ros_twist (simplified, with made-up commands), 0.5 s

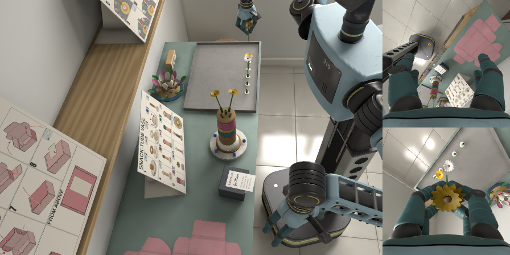R 182 -579 311, 1 1 -100, 92 39 1, 1, tips 19 -7 131, 19 10 131, -19 7 130, -19 -7 130. L 367 422 547, 0 0 -100, 96 28 0, 112, tips 19 66 131, 19 -66 131, -19 -66 131, -19 66 131. Base. Camera 554 653 1362, 0 -58 -81, -97 20 -14

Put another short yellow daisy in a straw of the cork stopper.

right_twist: {linear: {x: 0.002, y: 0.006, z: 0.003}, angular: {x: 0.00, y: 0.00, z: 0.00}}
right_gripper: {position: 0.000}
right_thumb: {thumb_x: 0.000, thumb_y: 0.000, thumb_z: 0.000}
right_index: {index_x: 0.000, index_y: 0.000, index_z: 0.000}
right_middle: {middle_x: 0.000, middle_y: 0.000, middle_z: 0.000}
right_ring: {ring_x: 0.000, ring_y: 0.000, ring_z: 0.000}
left_twist: {linear: {x: 0.003, y: 0.008, z: -0.003}, angular: {x: 0.00, y: 0.00, z: 0.00}}
left_gripper: {position: 0.112}
left_thumb: {thumb_x: 0.000, thumb_y: 0.000, thumb_z: 0.000}
left_index: {index_x: 0.000, index_y: 0.000, index_z: 0.000}
left_middle: {middle_x: 0.000, middle_y: 0.000, middle_z: 0.000}
left_ring: {ring_x: 0.000, ring_y: 0.000, ring_z: 0.000}
cmd_vel: {linear: {x: 0.000, y: 0.001}, angular: {z: 0.001}}
